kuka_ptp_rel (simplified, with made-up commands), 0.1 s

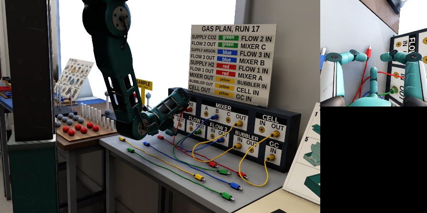R joints -33 13 97 44 -108 20, 375 363 49, 23 72 -66, 92 6 38, 36, tips 0 -26 137, 23 13 137, -23 13 137. Torso joints 725. Base. Camera -50 -882 456, 31 93 -22, 95 -31 3

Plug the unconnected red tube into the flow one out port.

PTP_REL {A1 -1.88, A2 2.48, A3 -3.72, A4 -2.02, A5 0.10, A6 2.11}
GRIP(36.2)
